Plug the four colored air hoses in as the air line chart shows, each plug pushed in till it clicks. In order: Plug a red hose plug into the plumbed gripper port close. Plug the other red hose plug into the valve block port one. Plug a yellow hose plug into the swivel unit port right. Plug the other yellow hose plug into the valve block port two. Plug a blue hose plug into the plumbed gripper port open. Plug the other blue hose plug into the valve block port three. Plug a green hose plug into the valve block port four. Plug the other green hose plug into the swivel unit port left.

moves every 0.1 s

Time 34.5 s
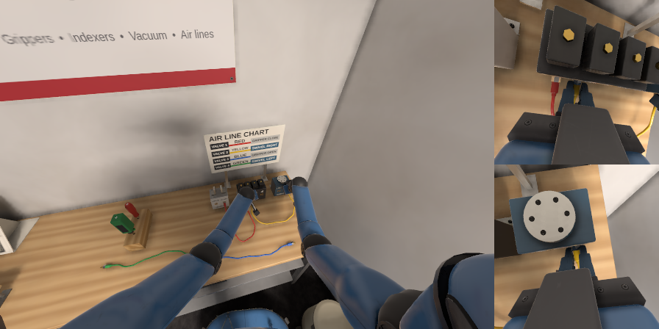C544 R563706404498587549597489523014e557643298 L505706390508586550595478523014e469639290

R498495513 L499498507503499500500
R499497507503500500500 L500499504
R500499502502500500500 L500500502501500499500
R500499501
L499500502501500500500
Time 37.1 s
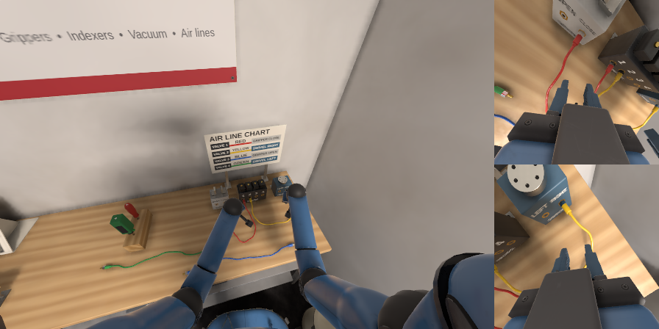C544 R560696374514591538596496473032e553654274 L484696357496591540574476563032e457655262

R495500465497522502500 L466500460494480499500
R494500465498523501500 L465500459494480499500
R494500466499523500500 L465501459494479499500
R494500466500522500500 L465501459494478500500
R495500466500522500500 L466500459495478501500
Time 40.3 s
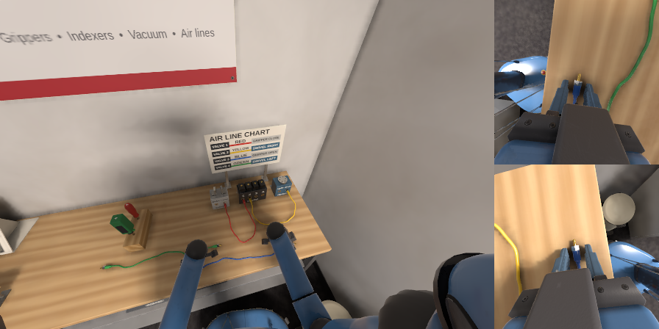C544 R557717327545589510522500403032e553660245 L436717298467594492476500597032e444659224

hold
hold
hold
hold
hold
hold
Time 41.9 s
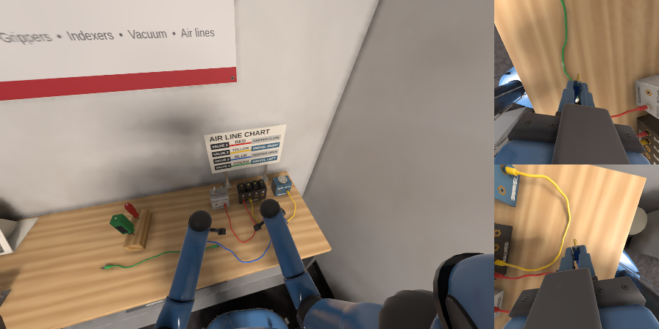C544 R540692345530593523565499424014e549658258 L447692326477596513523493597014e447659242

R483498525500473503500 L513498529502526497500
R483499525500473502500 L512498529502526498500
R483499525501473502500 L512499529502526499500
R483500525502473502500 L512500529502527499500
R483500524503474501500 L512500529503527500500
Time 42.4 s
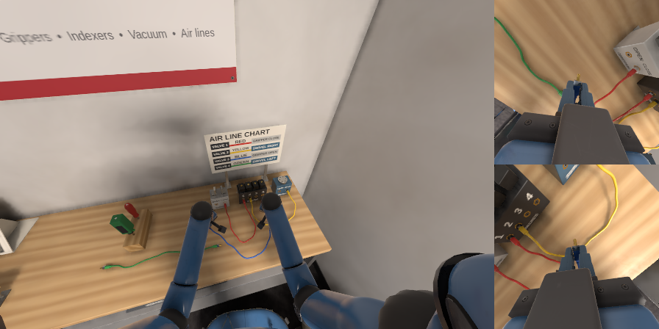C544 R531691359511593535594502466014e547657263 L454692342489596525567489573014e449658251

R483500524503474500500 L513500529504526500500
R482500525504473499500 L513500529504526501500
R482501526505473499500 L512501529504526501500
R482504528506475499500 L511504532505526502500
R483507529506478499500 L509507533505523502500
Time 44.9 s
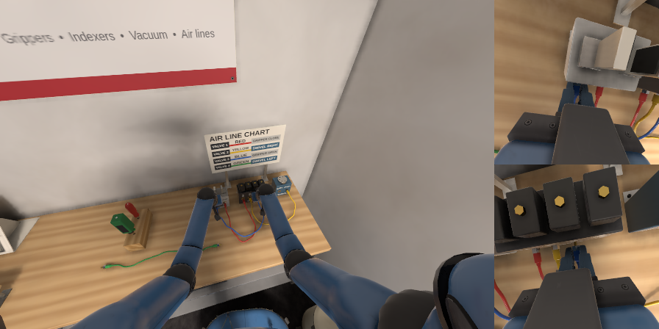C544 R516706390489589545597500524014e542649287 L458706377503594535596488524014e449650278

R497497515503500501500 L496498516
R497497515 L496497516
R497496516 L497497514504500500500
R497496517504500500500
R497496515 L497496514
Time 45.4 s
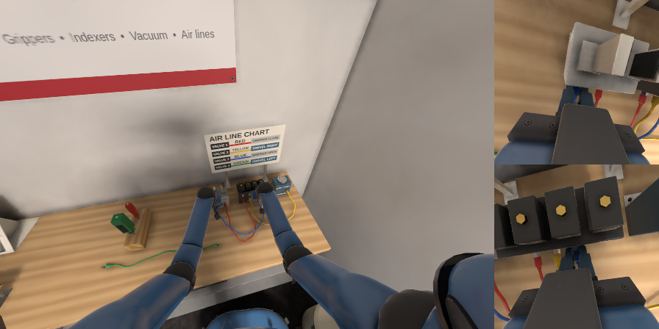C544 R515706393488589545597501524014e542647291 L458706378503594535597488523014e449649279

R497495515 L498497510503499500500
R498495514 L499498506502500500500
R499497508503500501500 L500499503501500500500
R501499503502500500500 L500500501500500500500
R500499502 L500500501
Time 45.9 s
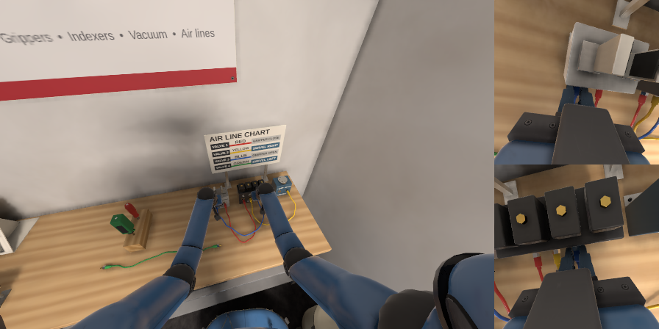C544 R516706391489589545597500524014e542648287 L458706376503594535596488523014e449650276

R500499502
hold
hold
R500500502500500501514 L500500502500500500514
hold
hold
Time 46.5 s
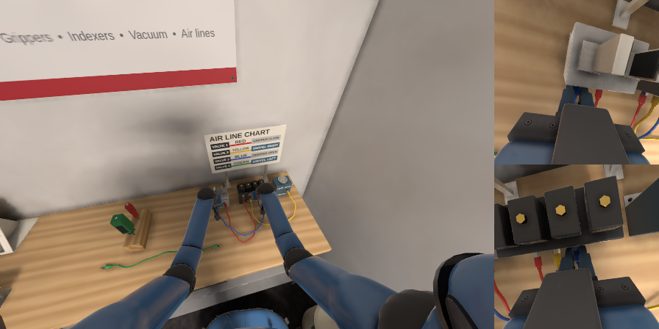C544 R516706391488589545597501524014e543648288 L458706377503593535596488523017e450650277

R500499501 L500498501
R500493498 L501492497
R502486495 L501486494
R501479489500503501500 L497479490500498500500
R499476484499507502500 L490475485501496500500
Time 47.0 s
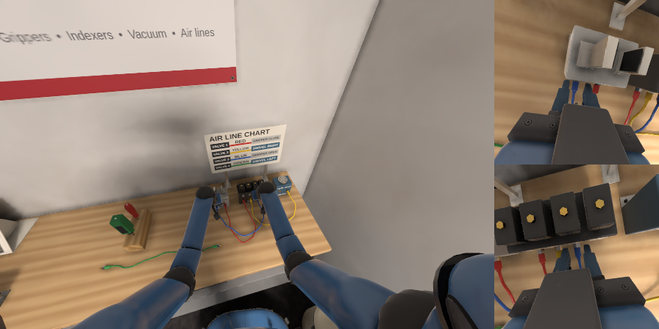C544 R516702389488588545597501523028e543650284 L458702375503593535596488524028e449651273

R495482481498513505500 L478481484501492499500
R491490481497519507504 L467490484501489499504
R490497482497522508500 L463495485502487499500
R490499483497522508500 L462497485502487499500
R490499483497522508500 L463497485501487499500
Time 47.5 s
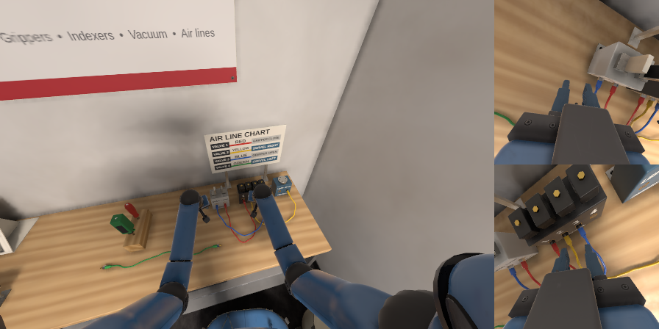C544 R512695378493589545598514487032e542653277 L441694366498592538589485543032e445655264

R490498483498522508500 L464496483501487500500
R491498482498522508500 L466496482501487500500
R492497483499520508500 L468496482501488500500
R493498487500515506500 L475497485501491500500
R495499491499511504500 L483498490500494500500
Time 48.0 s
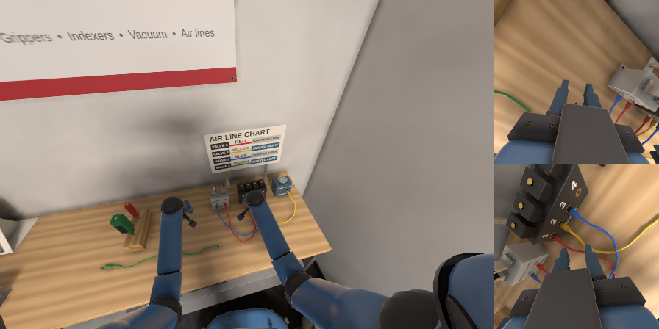C544 R508694370497590544585526454032e541655271 L424692357490592539578483560032e442657257

L491499496
R500500500500501501500 L498500499
hold
hold
hold
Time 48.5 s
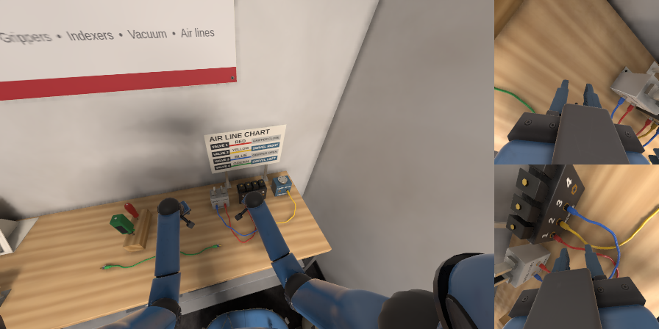C544 R507694368497590544580528448032e541655271 L421692355489592538576483563032e442657256

hold
B499502502
B494509508
B488518517
B482526525
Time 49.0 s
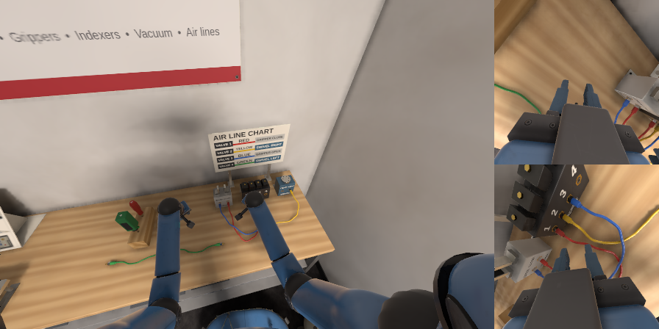C544 R506694368497590544580529448032e538655269 L420692355488592538576484563032e439657253

B478531529
B477533531
B478532531
B481528527
B485521520
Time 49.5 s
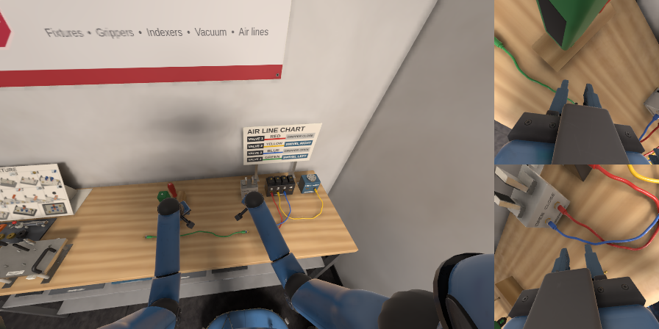C544 R507694369497590545581528448032e543655272 L422692356489592539576482563032e444657257

R504502502 B491512512
hold
hold
L502500502
hold
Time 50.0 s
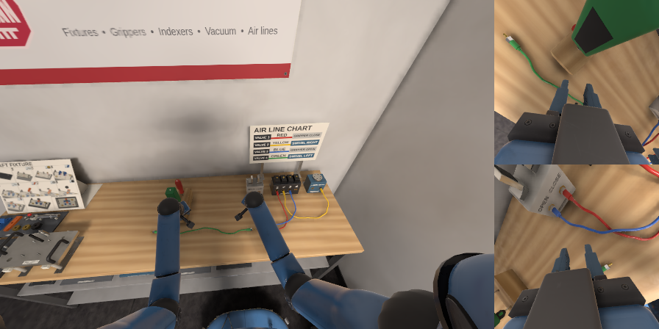C544 R506694368497590544580529448032e541655270 L421692355489592538576483563032e441657256

hold
hold
hold
hold
hold
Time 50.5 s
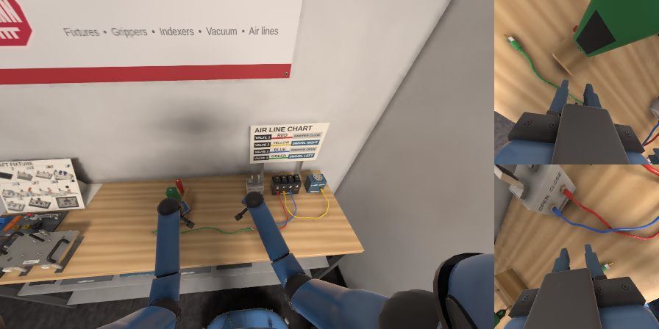C544 R507694369497590544580528448032e542655271 L421692356489592538576483563032e443657257

R500501497497505500500 L493501499499495501500
R498502491494512499500 L483501496498489502500
R496502487492517498500 L475502493497485503500
R495502484491521497500 L470502491496481504500
R495502483492523495500 L468502491497479505500
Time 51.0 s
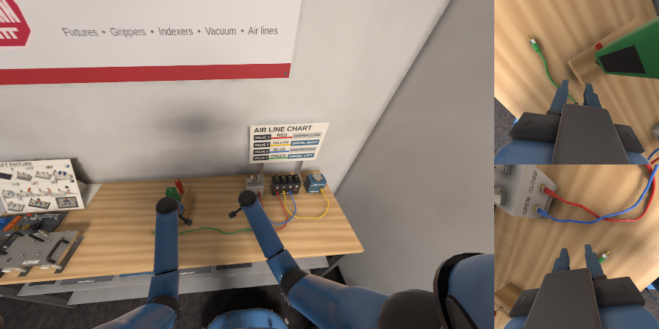C544 R505695363509594533565520427032e537653274 L411693353477592531561489579032e441656259

R496501483493523494500 L469502491497480506500
R497501483493524493500 L470502491497480506500
R497501483494524492500 L470501491498480506500
R497500483496523490500 L470502491498481506500
R497500483497522489500 L471502491499481506500
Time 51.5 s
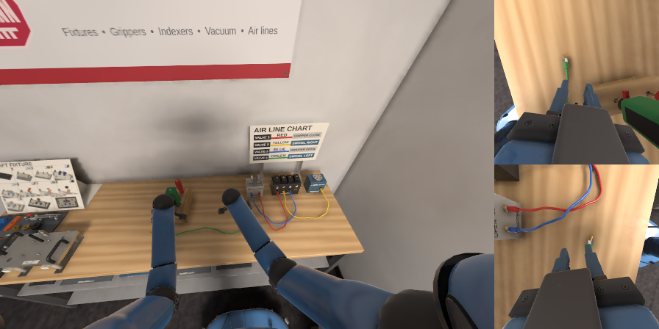C544 R503696354534593513528503404032e528648280 L394694348458590514527498596032e438655263

R497501483499522488500 L472504491499482507500
R497503484500520488500 L475506492499484507500
R498511490500512493500 L485512495500490504500
R500517496 L495517498
R501512499 L500512499500500501500
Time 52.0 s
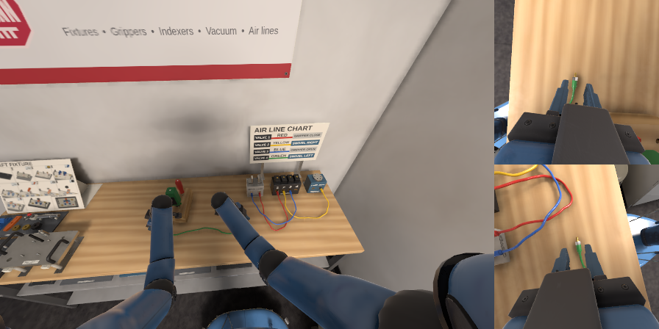C544 R502700347550587501501500400032e522644284 L384700345449586502504500600032e437653267

hold
L501499500500500500500
L500499500
R500501499 L499501500
R503507499 L496508500500498500500
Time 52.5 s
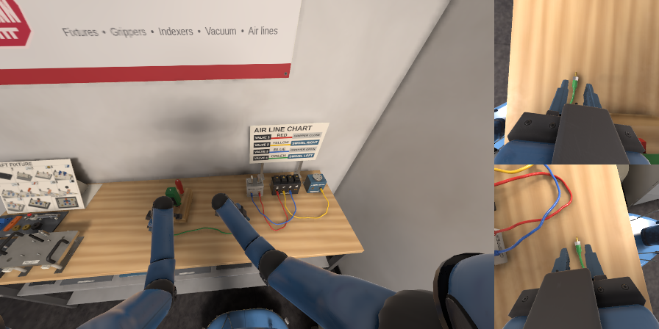C544 R502702347550587501501500400032e522644284 L384701345449586502504500600032e437653267

R506515499 L493515500500496500500
R508520500 L493520499500495500500
R507522500499501500500 L494522499501496500500
R504521499 L496520500501498500500
R501517499 L498517500500499500500
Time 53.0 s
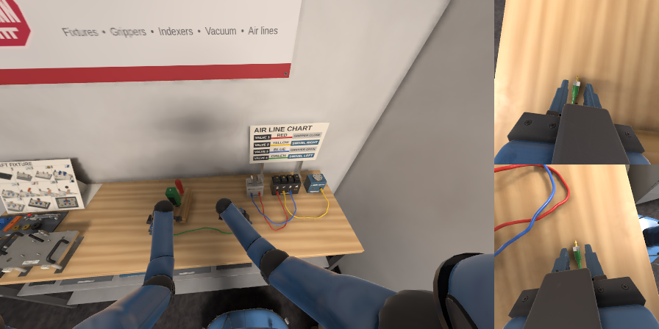C544 R505712347550587499500499400032e523644285 L380712344449586499497500600032e435652269

R500513500 L500513499
R500510500 L501510499
R500505499 L501506500
hold
hold
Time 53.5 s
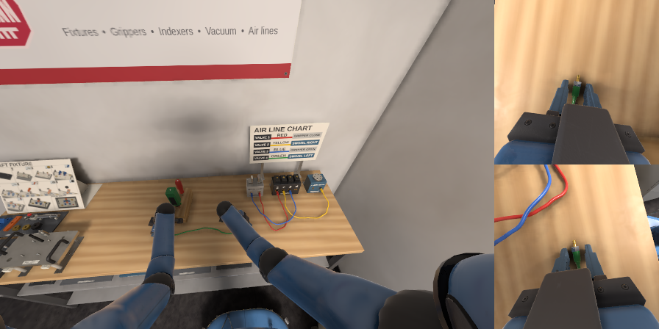C544 R505717347550587500500499400032e522643286 L380716345449586498497500600032e435652271

R500500500500500500468 L500500499500500500468
hold
hold
hold
hold
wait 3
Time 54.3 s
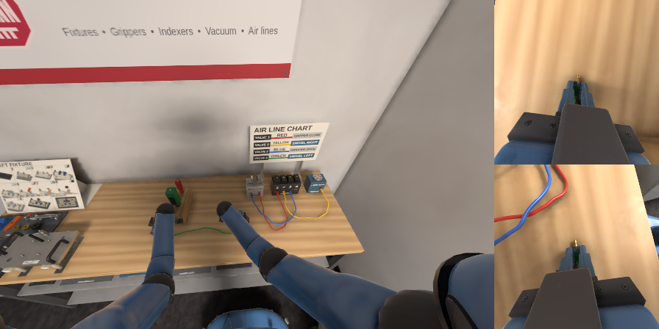C544 R505717347550587500500499400014e522643286 L380717344449586498497500600014e435652270

hold
L500499500
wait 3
R499487500 L501486500
R497475500500498500500 L505474500500501499500
R500474503500492504500 L521473502502505498500
R505478506499486509500 L537477504503510497500
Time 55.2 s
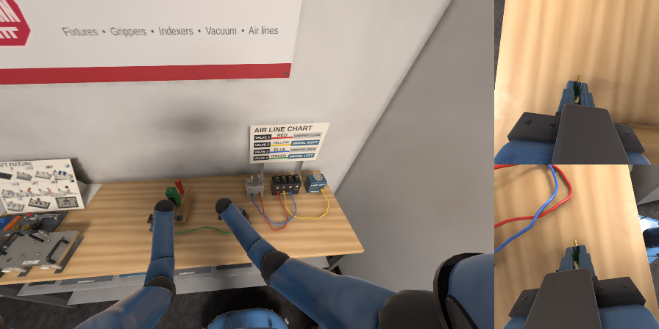C544 R505709348547588502506500400014e525646282 L385708345450587502500498600014e437653267

R510483507499481511500 L548483503504514497500
R513487508501478511500 L553488502504517496500
R513488507503476510500 L553490501504518496500
R513487506504475508500 L550490500505518496500
R512486506505475506500 L548491500504518496500
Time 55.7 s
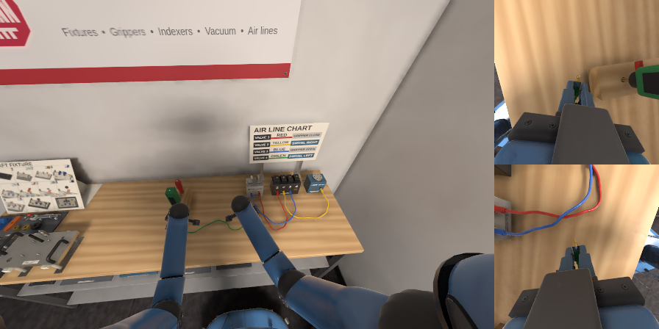C544 R511701352524595520546507411014e537654271 L411701346459589523531490595014e444658253

R511486506506475505500 L547491501504519497500
R511487505508475503500 L545491503504519497500
R512488505509475501500 L543491503504519498500
R511488505509475499500 L542491503504520499500
R510488505509477498500 L540492503504519499500
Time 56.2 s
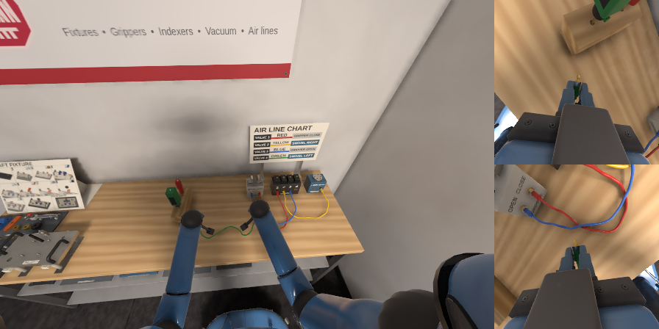C544 R517693355505591541581520445014e546658260 L436695347475587542562482576014e446659244

R507491504507482498500 L531494503504515499500
R505494503506488499500 L521496503503510500500
R502497502503494499500 L511498501501505500500
hold
R500500500500500500500
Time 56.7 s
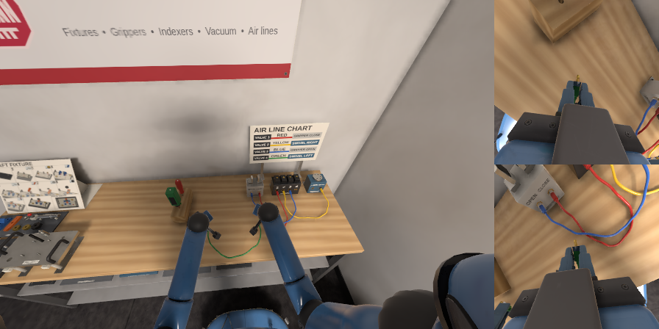C544 R520690356498587549591522464014e549659255 L447693348482586549574479564014e447659242

R500500500
hold
hold
hold
hold
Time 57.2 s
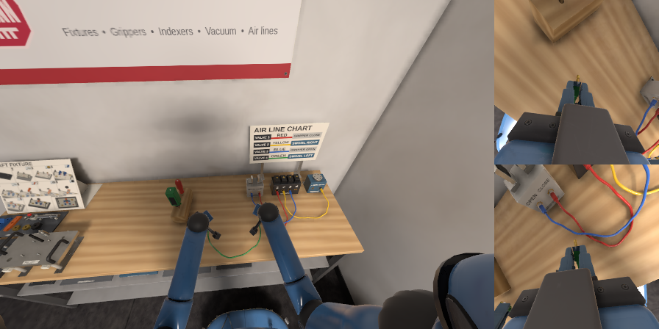C544 R520690356498587549591522464014e549659255 L447693348482586548574479564014e447659242

hold
hold
B502498496
B507490483
B515479466
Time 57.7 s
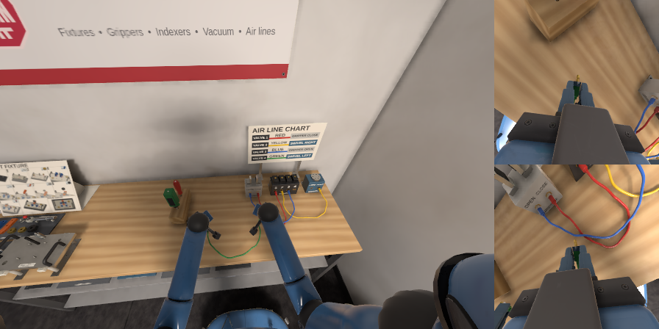C544 R521690357499587549591521464014e551659256 L448693348483586549574478564014e449659243

B521470452
B525464442
B526462438
B525464441
B521469450
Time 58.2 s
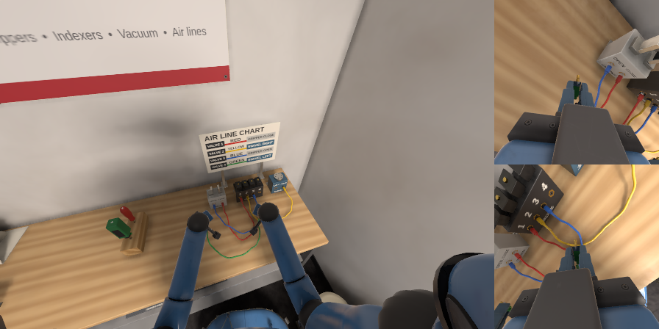C544 R519691355498588548591522464014e548659253 L446694347482586548574479565014e445659240

B515478463
L496498495501501499500 B507489480
hold
hold
L497500499
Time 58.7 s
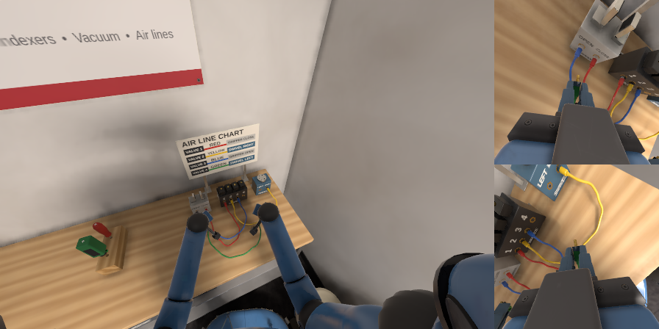C544 R520690356498587549591522464014e549659256 L447693348483586549574478564014e447659242

hold
hold
hold
hold
hold
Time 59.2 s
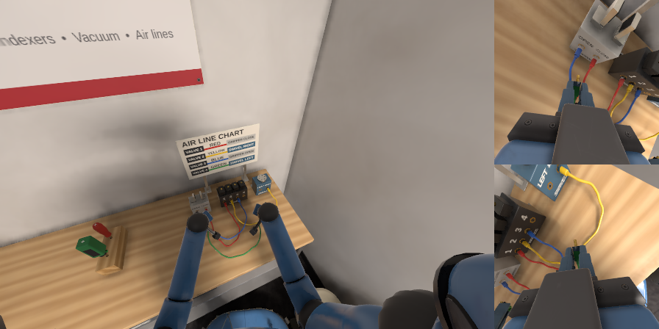C544 R519691356498587549591522464014e548659255 L446694348483586549574479564014e446659241

hold
hold
hold
hold
hold
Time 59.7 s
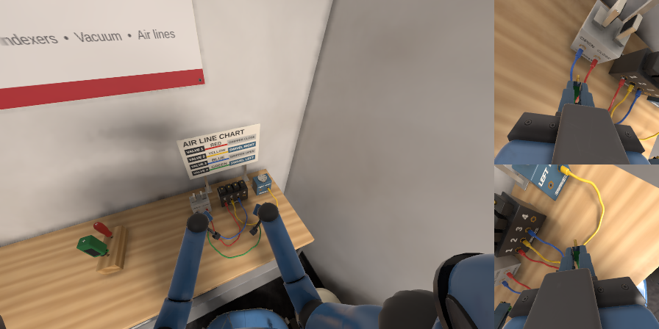C544 R520691356498587549591522464014e549659255 L447694348483586549574478564014e447659242

hold
hold
hold
hold
hold
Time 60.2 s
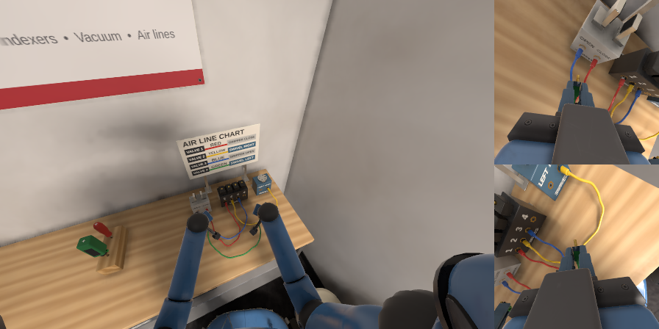C544 R520690356498587549591522464014e549659255 L447694348483586549574478564014e447659242

R503502508500496498500 L510500507501502500500
R506503517501492496500 L521500515501505500500
R509504524501488495500 L530501523501507500500
R511506529501485493500 L536501528502508500500
R511507531501484492500 L538501529502508500500
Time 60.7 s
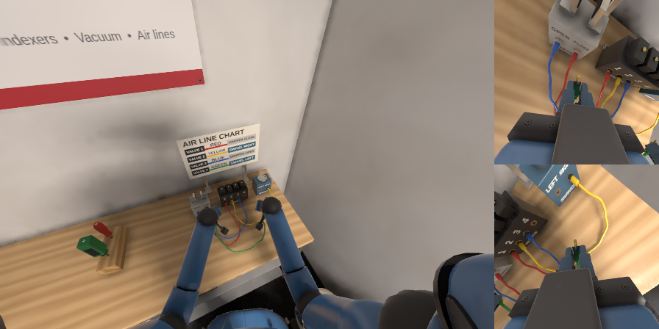C544 R523693366497587549597514481014e548658262 L459694357487584552580478556014e449658250

R511506531501484493500 L539501528502508500500
R509506530501484493500 L540502528502508499500
R508506529502483493500 L541503528501507499500
R505506528502483494500 L542504528501507499500
R502506528501483495500 L544506528501506499500
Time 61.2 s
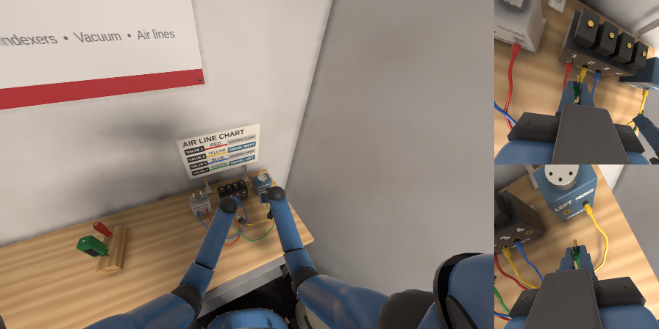C544 R528697383492587549599502513014e547654276 L481696373495583555587476544014e457654266

R500507527501484496500 L545509527501506498500
R498509524501485497500 L542511525501505498500
R497513518501489497500 L531513519500504498500
R498515513501493498500 L519515513500503498500
R496513511 L506514511
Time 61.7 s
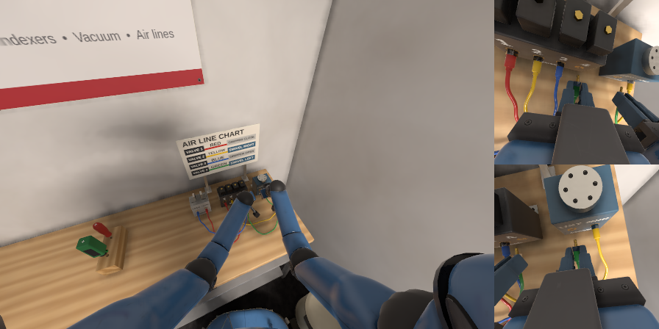C544 R527703395486587548593495537014e547648287 L500703385502583556589473536014e466645279

R495509511500499500500 L497510510
R495505509 L494505510
R496501507 L495501509
R497499506 L496499508
R498499505 L497498509501500500500
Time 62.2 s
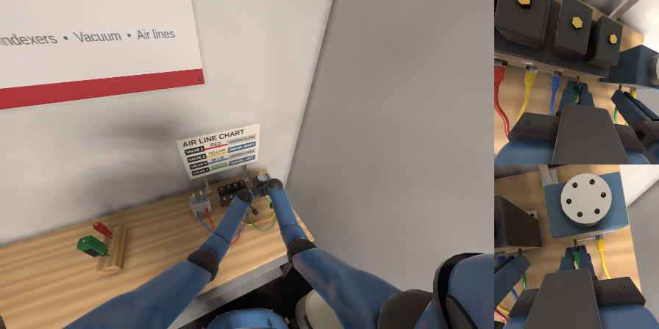C544 R525706400485587548593495538014e546645293 L499706390503583556589473536014e467642285

R498499506 L496498511502499501500
R497498509501500500500 L495497513
R498497512502501500500 L495496514
R497497514503501501500 L495496515503499501500
R497497515 L494496516505499501500
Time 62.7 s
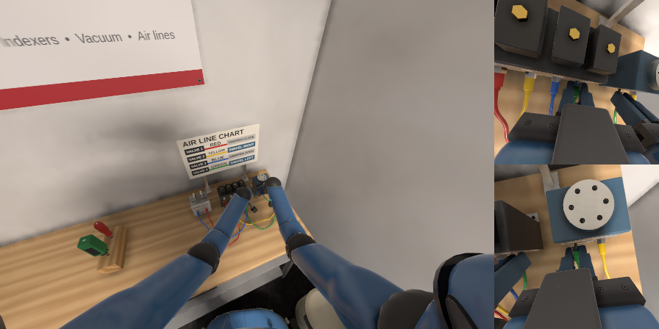C544 R523706403485587547592496538014e545642298 L497706394502583555589474536014e467639290

R497497514 L495496514
R497497515 L496495514
R497496516504501501500 L496494513
R497496516 L497496510503499500500
R498495512 L498497506502500500500
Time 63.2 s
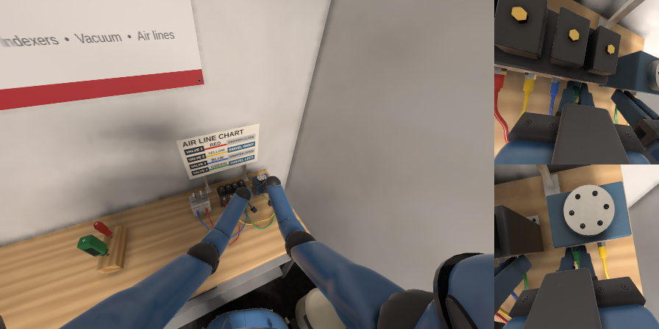C544 R523706404484587547593496538014e544641300 L497706394502583556589474536014e467640290

R500497507502500500500 L500498504
R502499502501500499500 L500499502501500500500
R502499501 L500499501
R501500501
hold
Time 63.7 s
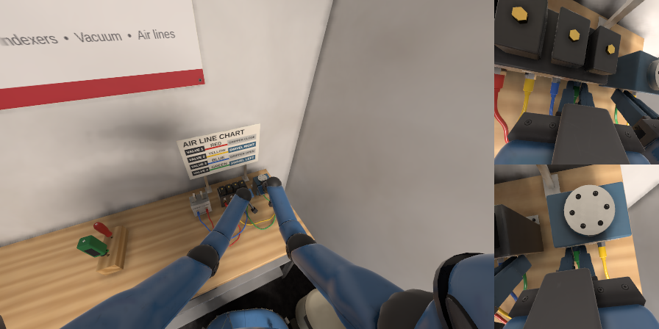C544 R524706403485587548592495538014e545642297 L498706392502583556590473536014e467640287

hold
R501500501500500500514 L500499502500500500514
R500500501
hold
R501499501 L500498501
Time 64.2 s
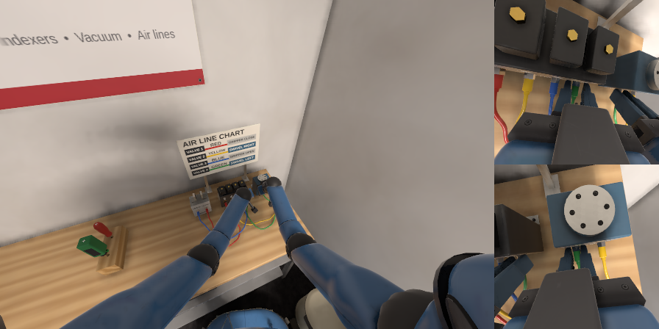C544 R524706403485587548592495538024e545642297 L499706393503583556590473535028e467640288

R502492498 L500493497
R503483493 L502483493
R507473486499500501500 L504473485500500502500
R512467479 L504467476499500504500
R518467473500500501500 L504467466497501508500
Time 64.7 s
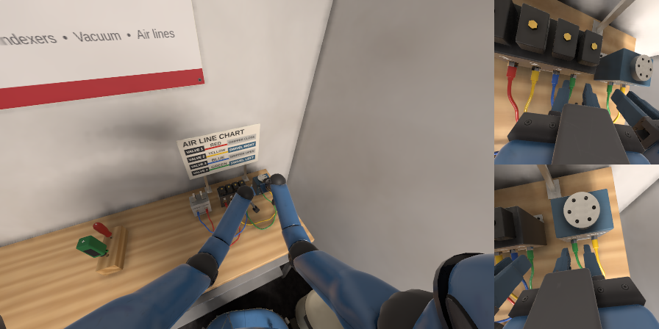C544 R527695397484587547593496538028e548647290 L500695386500583556590476536028e467645281

R524470468499500502522 L503470459495501511522
R527472467499500502500 L502472457494500512500
R525474469499500502500 L501475460494499511500
R519480476 L500480468495499509500
R512486484499500501500 L500486478496499506500
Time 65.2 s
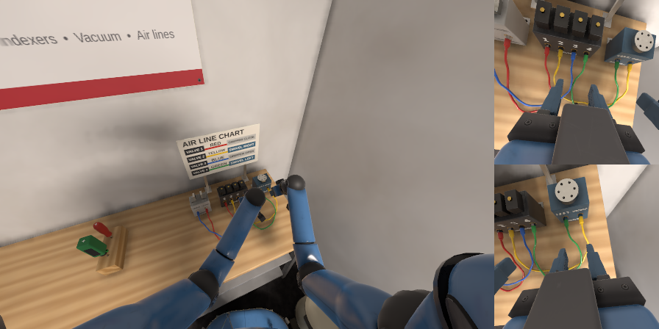C544 R539681382482586547593500538038e552653278 L500681367486586549593495536050e468649272

R506493492 L499494488
R502498498 L500499496499499501500
L500500500
hold
hold
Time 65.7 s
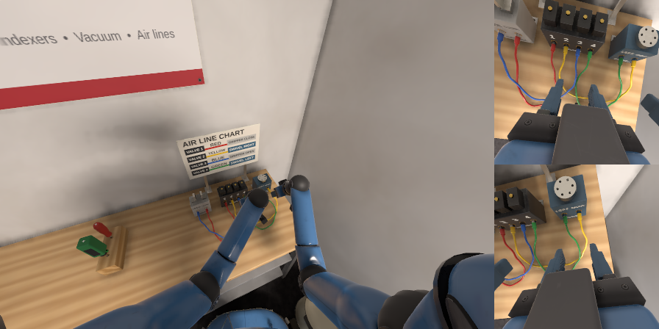C544 R541679379481587546593500537050e553654276 L501679362482587546593500538050e469649271

hold
hold
hold
hold
L501500501
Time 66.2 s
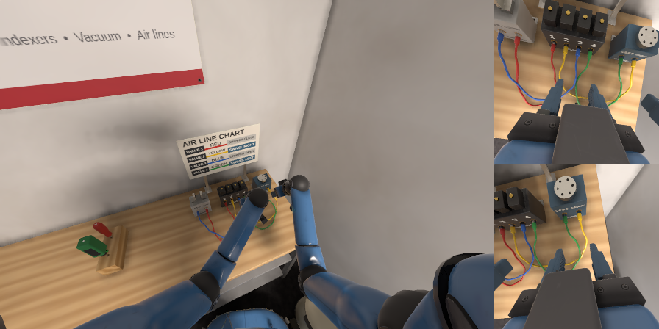C544 R541679379481587546593500538050e553654276 L500679363481587546593500538050e469649271

hold
hold
hold
hold
hold
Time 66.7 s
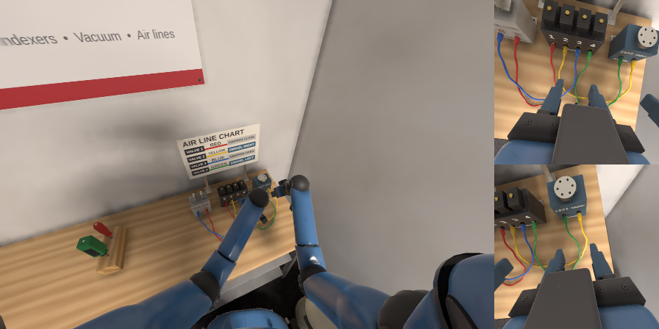C544 R541679379481587546593500538050e553654276 L501679363481587546593500538050e469649271

hold
hold
hold
